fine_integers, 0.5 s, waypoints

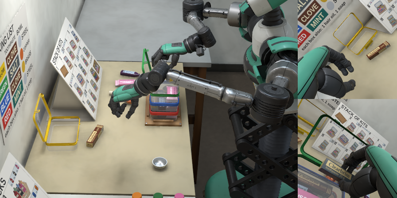R 470 -14 176, 39 1 -92, 92 -6 39, 20, tips 15 29 124, 24 64 125, 7 64 125, -10 43 56, -22 42 50. L 598 342 204, 9 -4 -100, -94 32 -10, 15, tips 15 -32 124, 24 -62 125, 7 -62 125, -10 -40 66, -22 -39 59. Base. Camera 526 1621 1075, -1 -84 -54, -100 0 1
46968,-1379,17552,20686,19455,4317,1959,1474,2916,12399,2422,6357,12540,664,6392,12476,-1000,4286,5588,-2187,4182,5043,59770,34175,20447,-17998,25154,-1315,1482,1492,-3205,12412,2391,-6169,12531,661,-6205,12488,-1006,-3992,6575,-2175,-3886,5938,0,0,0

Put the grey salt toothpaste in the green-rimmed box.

46931,-1626,17584,20702,19443,4339,491,1773,5016,11699,2267,5325,12194,550,5450,12121,-1012,4309,5580,-2150,4183,5033,59720,33915,20570,-17978,25147,-1290,1542,1492,-3179,12416,2395,-6189,12526,663,-6210,12485,-1007,-3992,6587,-2154,-3888,5944,87,4097,-1
